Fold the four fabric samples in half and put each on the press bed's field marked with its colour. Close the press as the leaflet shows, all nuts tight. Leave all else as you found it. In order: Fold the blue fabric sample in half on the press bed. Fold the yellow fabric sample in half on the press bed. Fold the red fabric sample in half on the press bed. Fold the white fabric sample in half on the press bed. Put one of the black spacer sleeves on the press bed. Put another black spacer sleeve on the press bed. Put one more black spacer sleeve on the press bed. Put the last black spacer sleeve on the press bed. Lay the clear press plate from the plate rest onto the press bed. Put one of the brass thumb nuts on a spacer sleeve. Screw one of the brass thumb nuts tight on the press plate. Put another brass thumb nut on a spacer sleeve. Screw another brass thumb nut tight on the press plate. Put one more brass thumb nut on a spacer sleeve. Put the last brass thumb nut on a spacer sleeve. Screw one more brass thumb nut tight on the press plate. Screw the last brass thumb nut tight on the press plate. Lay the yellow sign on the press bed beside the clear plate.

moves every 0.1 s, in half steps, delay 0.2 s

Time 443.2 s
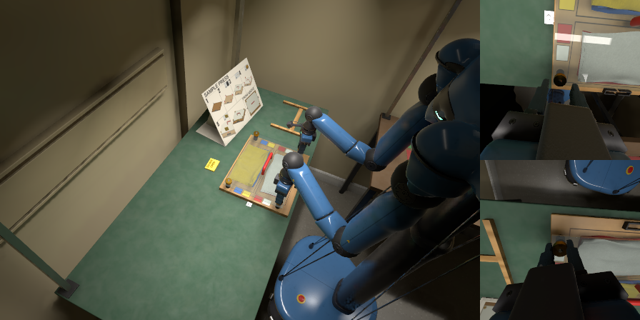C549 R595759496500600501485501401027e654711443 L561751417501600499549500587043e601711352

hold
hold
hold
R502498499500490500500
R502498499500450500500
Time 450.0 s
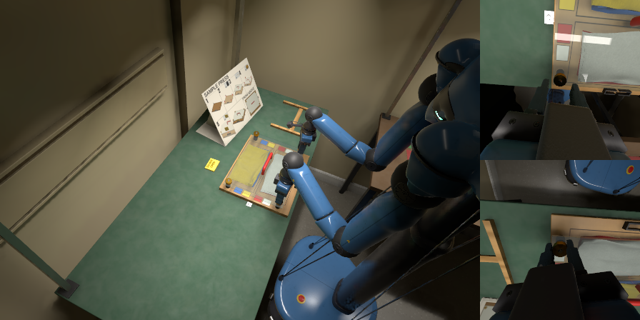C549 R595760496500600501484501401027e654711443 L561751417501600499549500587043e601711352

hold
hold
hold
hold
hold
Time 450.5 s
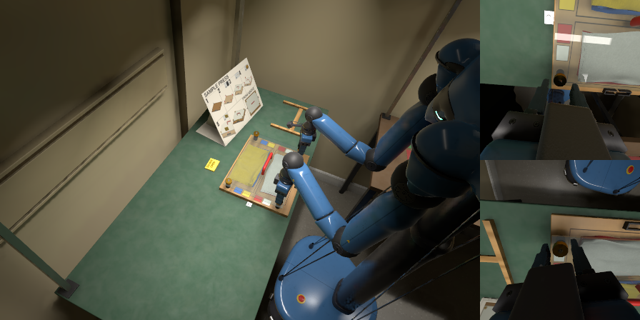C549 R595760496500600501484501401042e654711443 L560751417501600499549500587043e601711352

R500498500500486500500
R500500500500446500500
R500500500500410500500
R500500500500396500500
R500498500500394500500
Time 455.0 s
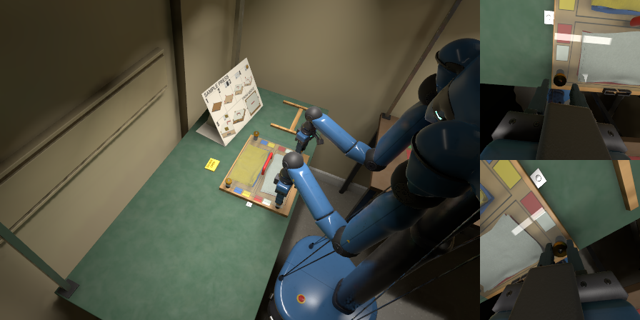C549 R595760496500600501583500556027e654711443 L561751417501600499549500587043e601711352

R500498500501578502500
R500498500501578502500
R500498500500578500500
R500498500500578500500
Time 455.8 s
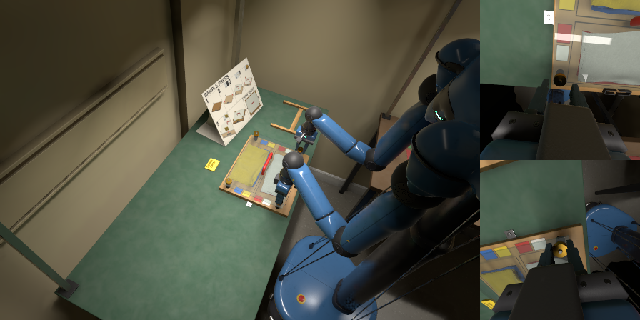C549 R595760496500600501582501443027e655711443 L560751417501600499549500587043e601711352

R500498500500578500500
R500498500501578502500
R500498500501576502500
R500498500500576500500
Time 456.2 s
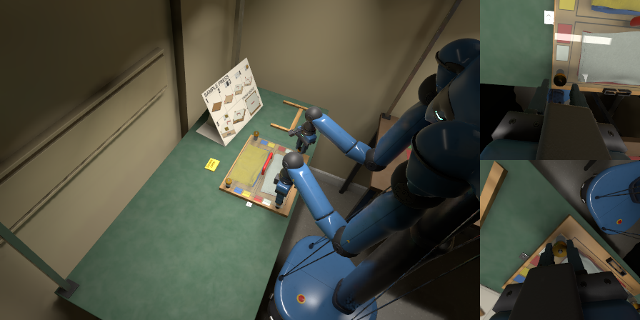C549 R595760496500600501536501407027e654711443 L561751417501600499549500587043e601711352

R500498500500566500500
R500498500501536502500
hold
R500498500500500500500
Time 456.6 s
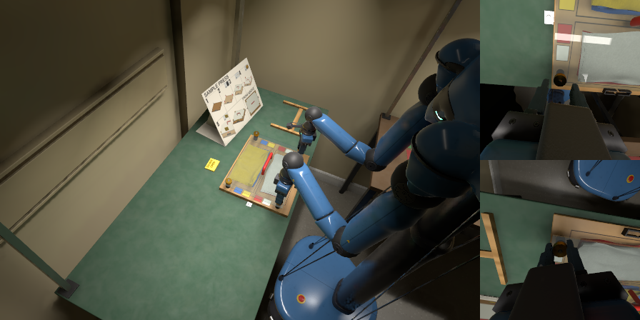C549 R595760496500600501484501401027e654711443 L560751417501600499549500587043e601711352

hold
hold
R500500500500500500515
hold
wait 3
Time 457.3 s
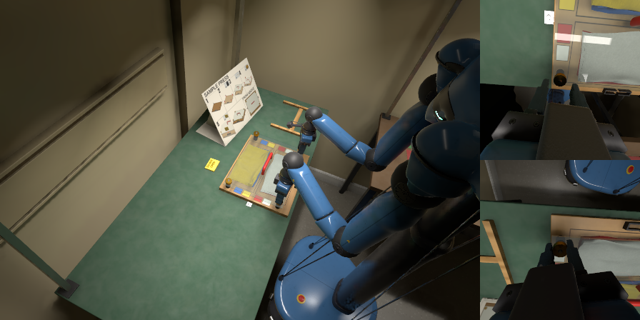C549 R595760496500600501484501401028e654711443 L561751417501600499549500587043e601711352

hold
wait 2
R502498499500484500500
R500498500500442500500
R500500500500408500500
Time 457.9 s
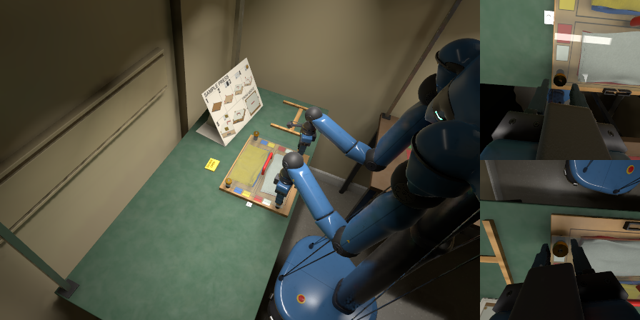C549 R595760496500600501489501401042e654711443 L561751417501600499549500587043e601711352

R500500500500396500500
R499500498500394500500
R499500498500394500500
R500500500502394499500
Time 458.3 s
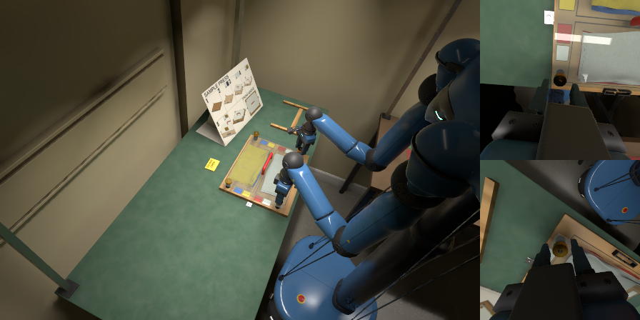C549 R595760496500600501552501414042e655711443 L560751417501600499549500587043e601711352

R500500500502394499500
R500498500499394498500
R500498500499394498500
R500500500500394500500
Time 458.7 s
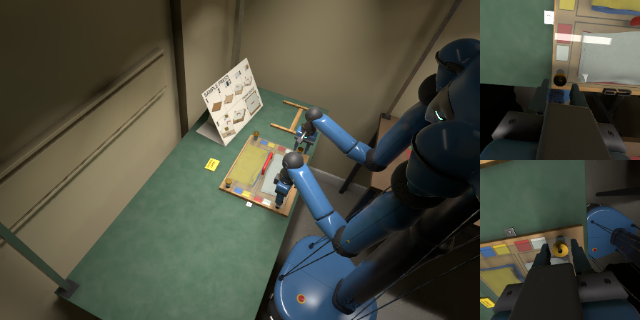C549 R595760496499600501598501479042e654711443 L561751417501600499549500587043e601711352

R500500500500394500500
R500500500500394500500
R500500500500394500500
R500500500502394499500
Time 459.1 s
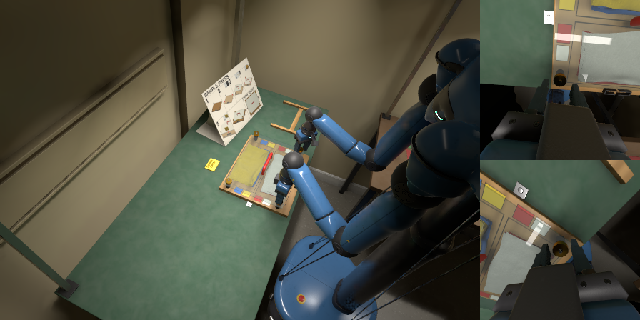C549 R595760496499600500582500557042e654711443 L560751417501600499549500587043e601711352

R500498500502398499500
R500498500500434500500
R500500500500476500500
R502500499
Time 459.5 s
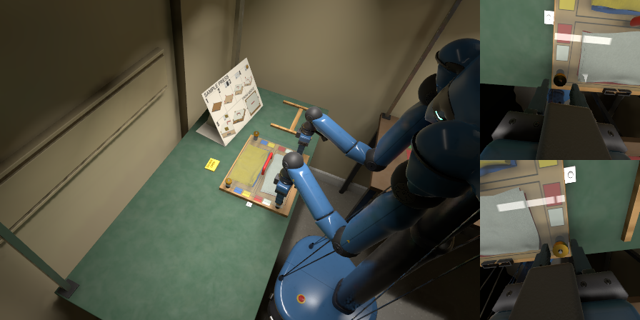C549 R595760496499600500520500598042e654711443 L560751417501600499549500587043e601711352

hold
hold
R500500500500500500493
hold
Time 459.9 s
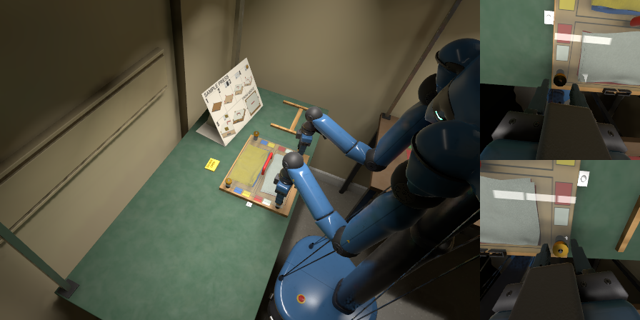C549 R595760496499600500516500599042e655711443 L561751417501600499549500587043e601711352

hold
hold
R500498500500500500493
hold
R500500500500500500493
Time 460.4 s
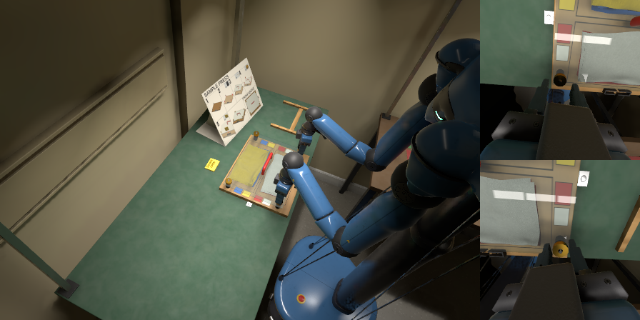C549 R595760496499600500516500599028e654711443 L561751417501600499549500587043e601711352

hold
R500500500500500500493
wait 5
R500500500500516500500
R500500500500546500500
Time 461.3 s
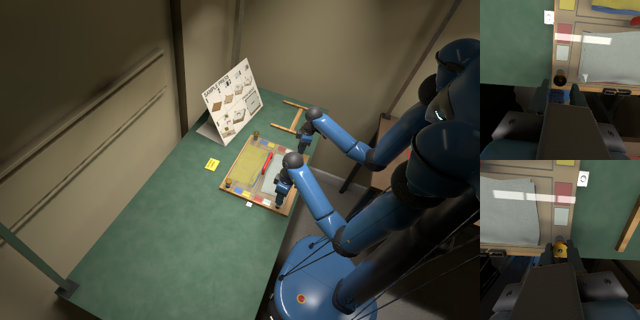C549 R595760496499600500516500599027e654711443 L561751417501600499549500587043e601711352

R500500500500570500500
R500500500500578500500
R500500500500576500500
R500500500498578501500
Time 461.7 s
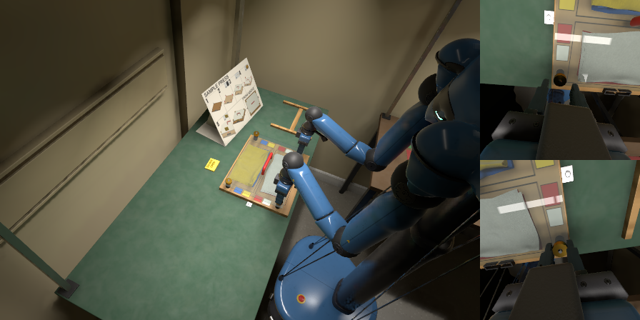C549 R595760496500600501558500581027e654711443 L561751417501600499549500587043e601711352

R500500500498578501500
R500500500500578500500
R500500500500578500500
R500500500501576502500
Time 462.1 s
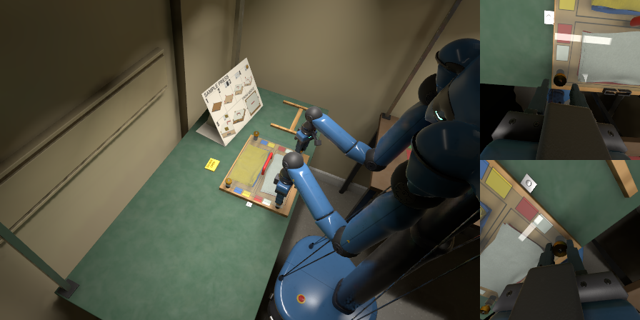C549 R595760496500600500594500534027e654711443 L561751417501600499549500587043e601711352

R500500500501576502500
R500500500500578500500
R500500500500578500500
R500500500501578502500
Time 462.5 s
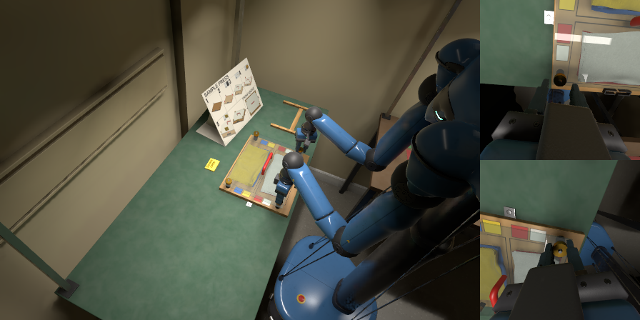C549 R595760496500600501597500476027e654711443 L561751417501600499549500587043e601711352

R500500500501578502500
R500500500500578500500
R500500500501578502500
R500500500501578502500
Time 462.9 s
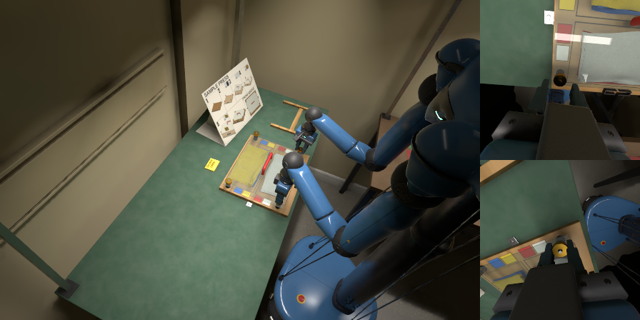C549 R595760496500600501566500425027e654711443 L561751417501600499549500587043e601711352

R500500500500578500500
R500500500500576500500
R500500500501576502500
R500500500501562502500
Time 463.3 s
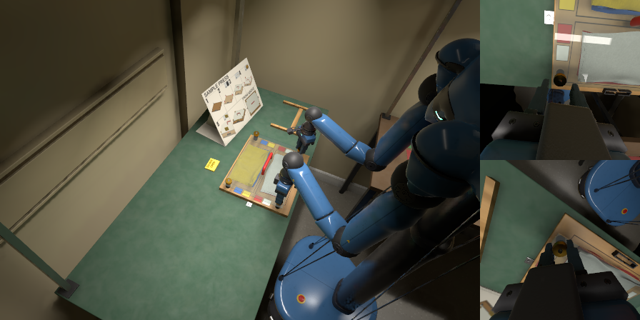C549 R595760496501600501513501401027e654711443 L561751417501600499549500587043e601711352

R500500500500532500500
hold
hold
R500500500500500500515
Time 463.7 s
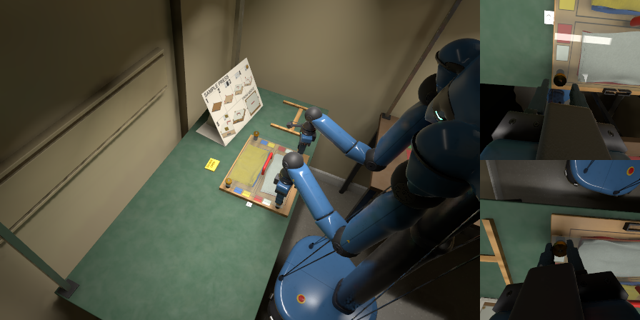C549 R595760496500600501484501401027e654711443 L561751417501600499549500587043e601711352

hold
hold
hold
hold
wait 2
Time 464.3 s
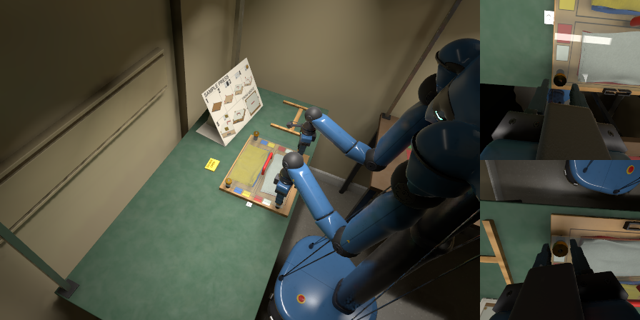C549 R595760496500600501484501401042e654711443 L561751417501600499549500587043e601711352

hold
R500498500500480500500
R500498500500436500500
R500500500500406500500
R500500500500396500500
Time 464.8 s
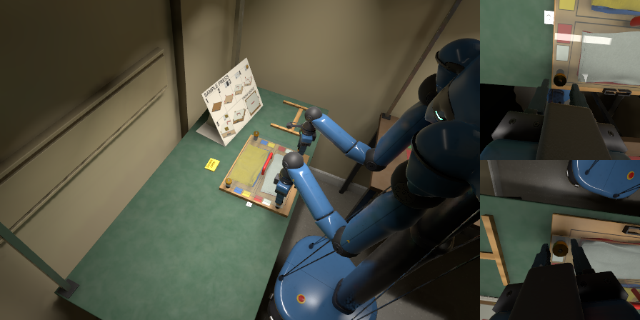C549 R595760496500600501506501400042e654711443 L561751417501600499549500587043e601711352

R502500499500394500500
R502500499500394500500
R500500500502394499500
R500500500502394499500
